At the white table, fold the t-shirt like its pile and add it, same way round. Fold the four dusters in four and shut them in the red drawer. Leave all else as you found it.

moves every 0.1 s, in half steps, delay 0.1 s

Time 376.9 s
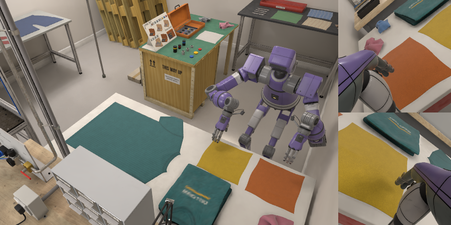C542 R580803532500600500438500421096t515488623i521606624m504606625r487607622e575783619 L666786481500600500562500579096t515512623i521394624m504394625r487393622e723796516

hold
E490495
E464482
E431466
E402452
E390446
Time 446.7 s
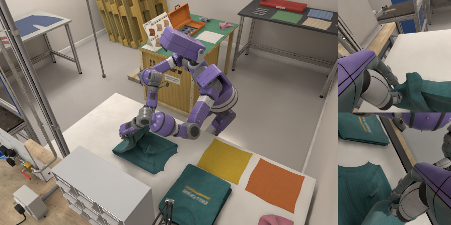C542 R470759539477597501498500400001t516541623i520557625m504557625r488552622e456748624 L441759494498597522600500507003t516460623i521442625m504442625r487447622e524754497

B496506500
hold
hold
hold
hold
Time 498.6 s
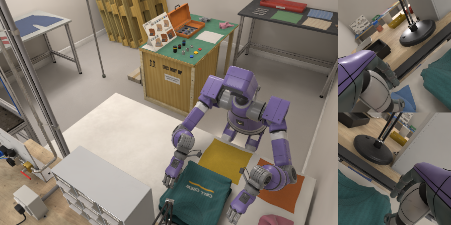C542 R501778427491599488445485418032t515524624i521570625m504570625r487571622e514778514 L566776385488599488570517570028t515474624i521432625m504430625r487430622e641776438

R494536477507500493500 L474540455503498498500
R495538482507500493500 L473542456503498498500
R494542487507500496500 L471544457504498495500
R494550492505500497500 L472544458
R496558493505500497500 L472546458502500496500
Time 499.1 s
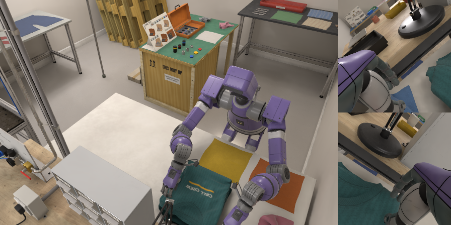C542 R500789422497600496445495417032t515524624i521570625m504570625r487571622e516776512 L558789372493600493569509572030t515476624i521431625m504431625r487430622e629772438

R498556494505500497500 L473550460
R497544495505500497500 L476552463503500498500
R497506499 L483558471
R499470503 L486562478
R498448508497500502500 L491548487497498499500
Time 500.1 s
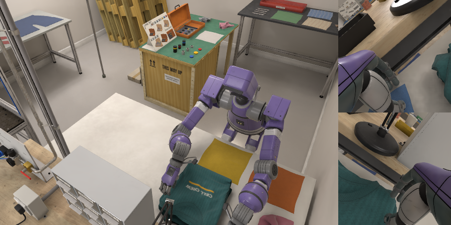C542 R497785426495600493445491417032t515524624i521570625m504570625r487571622e513777515 L551808362496600495569506572030t515476624i521431625m504431625r487430622e616766439

R478468558490500507500e467512548
R478474558490500507500
R483482550493500504500
R487488535497500502500
R492496517498500501500
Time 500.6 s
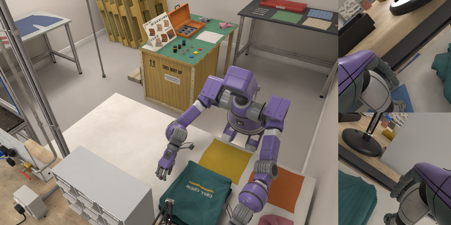C542 R492776441489598483446480419032t515524624i521570625m504570625r487571622e506781527 L551808362496600495569506572030t515476624i521431625m504431625r487430622e616766439

hold
R498500501
hold
R500500500
L500504500
L500508500
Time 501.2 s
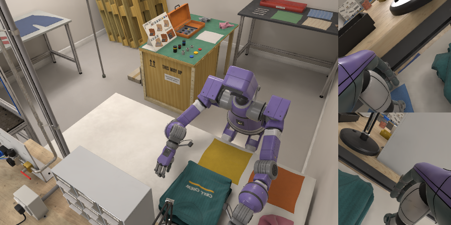C542 R491775443488598483446479419032t515524624i521570625m504570625r487571622e505781529 L551808362496600495569506572030t515476624i521431625m504431625r487430622e616766439

L498512501
L498514501
L501516502
L501516502
L500512500
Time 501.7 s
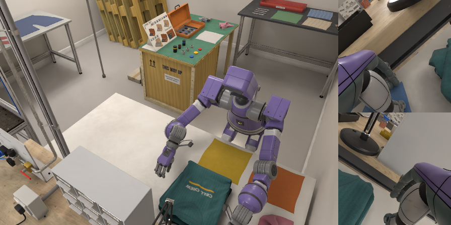C542 R491775443488598483446479419032t515524624i521570625m504570625r487571622e505781529 L551811362496600495569506572030t515476624i521431625m504431625r487430622e616767440

R500500500 L500512500t500500501
Lt500500501
L502514499
L502514499
hold
Lt500498500i500502500m500502500r500502500
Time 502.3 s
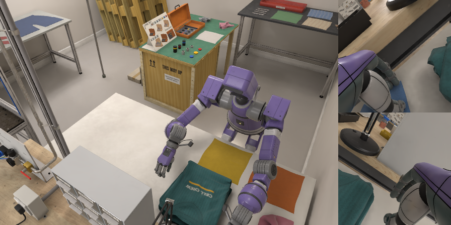C542 R491775443488598483446479419032t515524624i521570625m504570625r487571622e505781529 L551812362496600495569506572030t515475624i521431625m504431625r487430622e615767440

Lt500496500i500501500m500501500r500505500
L503514501t501491498i500504499m500502499r500505500
Lt501487497i500506499m500503499r500504500
L503512501t501491498i500504499
L503510501t501493498i500504499m500503499r500502500
L502508503t501494499i500504499m500503500r500502500
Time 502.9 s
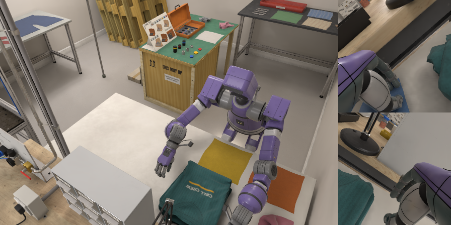C542 R491775443488598483446479419032t515524624i521570625m504570625r487571622e505781529 L552813363496600495569506572013t515464622i521437624m504435624r487436622e616768440

hold
L504506502i500503500m500502500r500502500
Lt500498500i500503500m500502500r500502500
L504506502t500498500m500503500r500503500
L504506502t500497500i500503500
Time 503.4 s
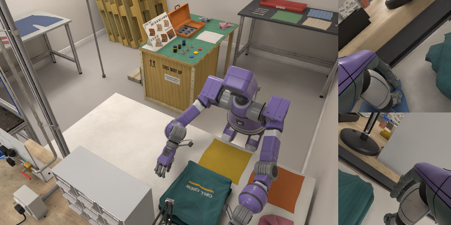C542 R491775443488598483446479419032t515524624i521570625m504570625r487571622e505781529 L552813363495600495569507572004t516458621i521441624m504438624r487439622e617769440

L504506502t500497499m500503500r500502500
L504506502t500497499i500503499r500502500
L505508504t500496499i499504499m500503500r500503500
hold
L504506502
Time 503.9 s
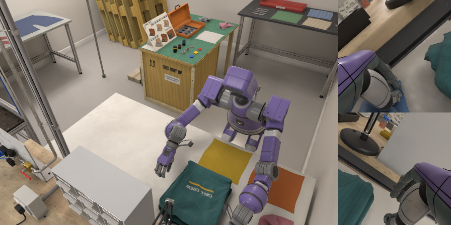C542 R491775443488598483446479419032t515524624i521570625m504570625r487571622e505781529 L552813364495600495569507572000t516456621i521442624m504442624r487443622e619771440

L504508502i500505499m500502500
L504508502t501496499r500501500
hold
Lt500495499i500505499r500501500
L503508501t500495498m500502499r500501500
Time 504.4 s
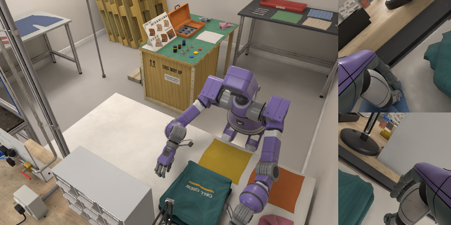C542 R491775443488598483446479419032t515524624i521570625m504570625r487571622e505781529 L553812364495600495569507572000t516456622i521442625m504444624r487445622e619771440

Li500506498r500501500
Lt500494498r500502500
Lm500501500
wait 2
L506496501500500500500
L509480503498500501500
L513458506496500505500i499507498
L514442507494500506500m500501500
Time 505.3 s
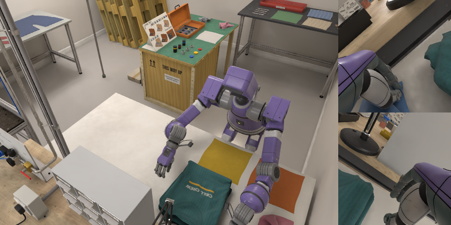C542 R491775443488598483446479419032t515524624i521570625m504570625r487571622e505781529 L554811364495600494569508572000t516456622i521442624m504445624r487447622e621772440

L518434509494500506500
L519430511494500506500i500507498
L521428513493500507500t501493498m500501500
L522430514491502508500r500501500
L524432518489502509500i500508497m500502499e543502496
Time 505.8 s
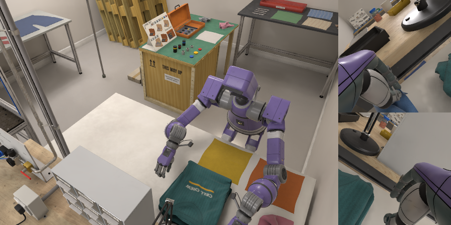C542 R491775443488598483446479419032t515524624i521570625m504570625r487571622e505781529 L558793367489599488568517571000t516456622i521443625m504445624r487447622e630774439

L525430519487500513500
L526432521487500513500t500493497r500501500
L527430523487500513500
L527434523487500513500
L527436525487500513500
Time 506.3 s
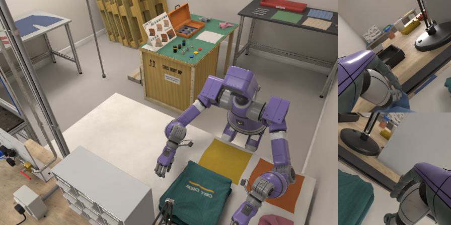C542 R491775443488598483446479419032t515524624i521570625m504570625r487571622e505781529 L566772372476594475565534568000t516456622i522443625m504446624r487448622e643776438

L526434528487500513500
L524434529487500513500
L523434530486502512500
L522436529486502512500
L521436532487500513500
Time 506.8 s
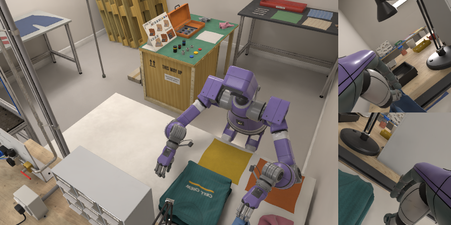C542 R491775443488598483446479419032t515524624i521570625m504570625r487571622e505781529 L571756379466587465560549563000t516456622i522443625m504446624r487449622e650776439

L521438532489500512500
L522434533487500513500
L523436535487500513500
L522442533488500511500
L520446530488500511500
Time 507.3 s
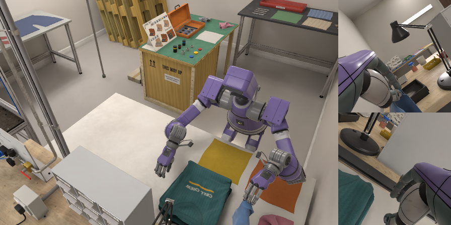C542 R491775443488598483446479419032t515524624i521570625m504570625r487571622e505781529 L577738387456577454554563556000t516456622i522443625m504446624r487449622e654775439

L514460522491500508500i499508498
L510472515494500506500
L506484508
Li499508497
Lt501492497
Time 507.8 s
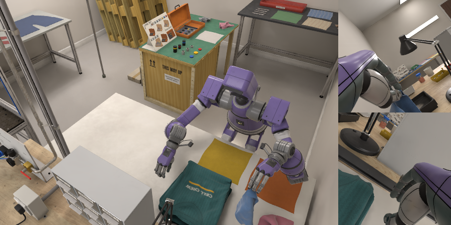C542 R491775443488598483446479419032t515524624i521570625m504570625r487571622e505781529 L581728392451571449549571551000t516456622i521443625m504446624r487449622e656774438

hold
hold
R500494500 L500496500
R500480500e508488494 L501482502498500501500e508480502
R500464500e516476492 L501464502e509462503
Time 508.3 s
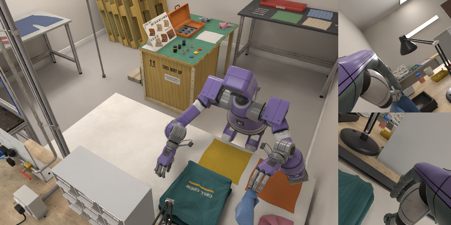C542 R491775443488598483446479419032t515524624i521570625m504570625r487571622e505781529 L581728392451571449549570551000t516456622i521443625m504446624r487449622e656773438

R500450500498500501500e518464491 L501448502e506448501
R500446500e514460488 L500446500e502446499
R500450500e512460492 L500450500e503450501
R500458500e511462495 L500460500e503458505
R500460500e512462497 L500460500e503458505
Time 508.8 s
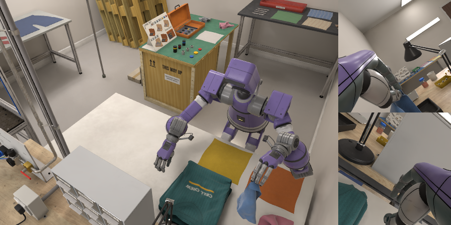C542 R491761443488598482446478419032t515524624i521570625m504570625r487571622e509770526 L581714393451570449549571551000t516456622i521443625m504446624r487449622e657758439

R500464500e515464497 L500462500e504458507
R500480500502500499500e518472502 L499478498e511468512
R500496500e516488502 L498496497
L499504498
R500504500
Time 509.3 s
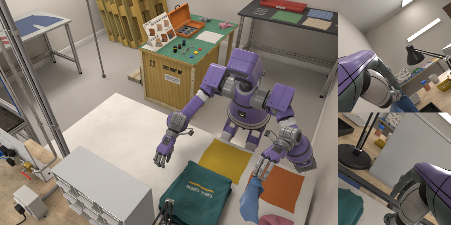C542 R491755443489598483446479419032t515524624i521570625m504570625r487571622e513764526 L581708392451570449549571551000t516456622i521443625m504446624r487449622e659752441

L501496502500500500500
hold
L500498500
hold
hold
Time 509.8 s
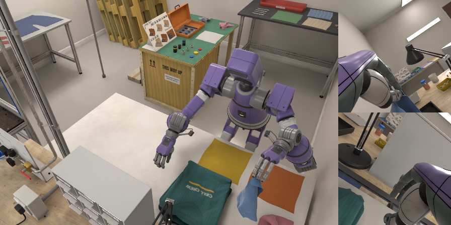C542 R491755443489598483446479419032t515524624i521570625m504570625r487571622e513764526 L581708392451571449549571551000t516456622i521443625m504446624r487449622e659752441

hold
hold
hold
hold
hold
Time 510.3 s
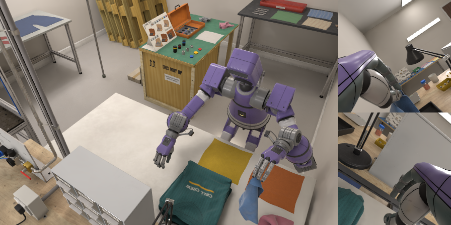C542 R491755443488598483446479419032t515524624i521570625m504570625r487571622e513764526 L581708392451571449549571551000t516456622i521443625m504446624r487449622e659752440

hold
hold
hold
hold
hold
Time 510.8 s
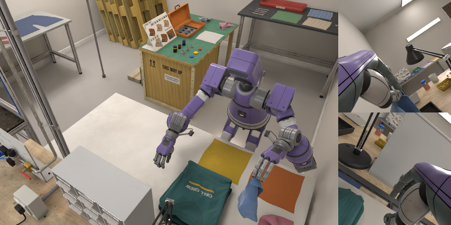C542 R491755443488598483446479419032t515524624i521570625m504570625r487571622e513764526 L581708392451571449549571551000t516456622i521443625m504446624r487449622e659752440

hold
hold
hold
hold
hold
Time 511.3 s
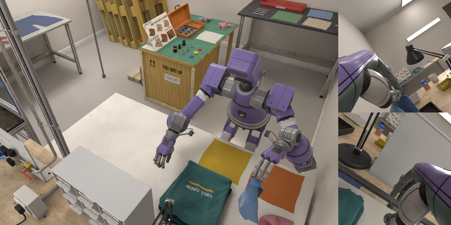C542 R491755443488598483446479419032t515524624i521570625m504570625r487571622e513764526 L581708392451571449549571551000t516456622i521443625m504446624r487449622e659752440

hold
hold
hold
hold
hold
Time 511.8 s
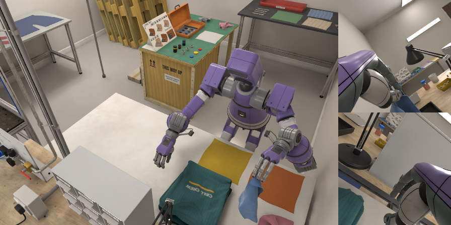C542 R491755443488598483446479419032t515524624i521570625m504570625r487571622e513764526 L581708392451571449549571551000t516456622i521443625m504446624r487449622e659752440

hold
hold
hold
hold
hold
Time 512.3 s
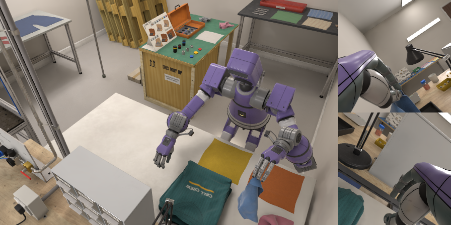C542 R491755443488598483446479419032t515524624i521570625m504570625r487571622e513764526 L581708392451571449549571551000t516456622i521443625m504446624r487449622e659752440

hold
hold
hold
hold
hold
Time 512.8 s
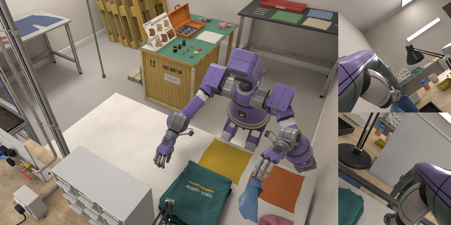C542 R491755443488598483446479419032t515524624i521570625m504570625r487571622e513764526 L581708392451571449549571551000t516456622i521443625m504446624r487449622e659752440

hold
B499498500
B498495500
B497492500
B496489500
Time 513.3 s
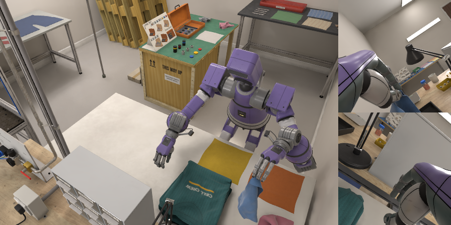C542 R490755444488598483446479419032t515524624i521570625m504570625r487571622e512764527 L580708393451571449549571551000t516456622i521443625m504446624r487449622e658752442

R500500500 B494486500
B493484500
B493482500
B492479500
B491477500
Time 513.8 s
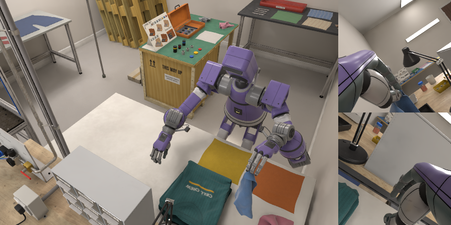C542 R486755451488598483446479419032t515524624i521570625m504570625r487571622e506764536 L575708401451571449549571551000t516456622i521443625m504446624r487449622e652752450

B490475499
B489473499
B488471500
B488469500
B487467500
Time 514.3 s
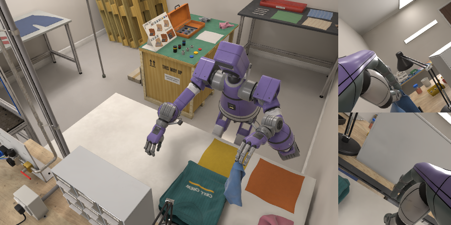C542 R477755465488598483446479419032t515524624i521570625m504570625r487571622e497764549 L566708414451571449549571551000t516456622i521443625m504446624r487449622e643752464

B487466500
B486464500
B485464500
B485463500
B484461499
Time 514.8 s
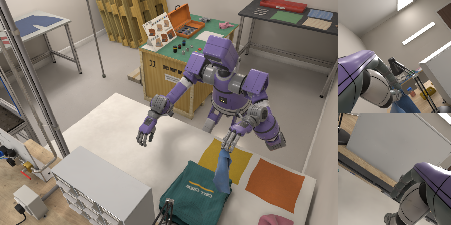C542 R466755480489598483445479419032t515524624i521570625m504570625r487571622e488764563 L556708429451571449549571551000t516456622i521443625m504446624r487449622e634752477

B484460499
B484461500
B484460500
B484459500
B484459500
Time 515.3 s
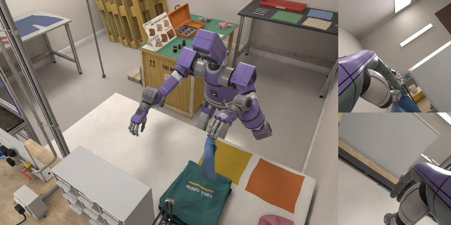C542 R454755499488598483445479419032t515524624i521570625m504570625r487571622e475764582 L543708448451571449549571551000t516456622i521443625m504446624r487449622e621752496

B484459500
B484461499
B485462499
B485462500
B485463500
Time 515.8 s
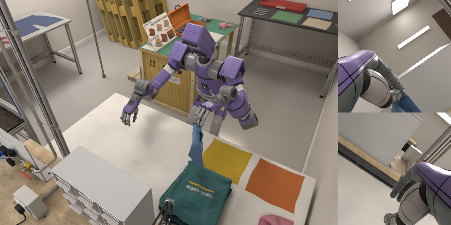C542 R439755520488598483445479419032t515524624i521570625m504570625r487571622e460764605 L528708469451571449549571551000t516456622i521443625m504446624r487449622e605752519

B485464500
B486465500
B487467500
B487468500
B488470499
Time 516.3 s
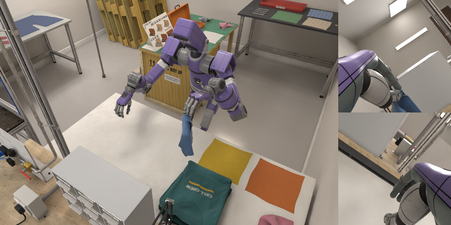C542 R428755537488598483445479419032t515524624i521570625m504570625r487571622e449764622 L517708486451571449549571551000t516456622i521443625m504446624r487449622e595752536

B489471499
B490474500
B490476500
B491478500
B492480500
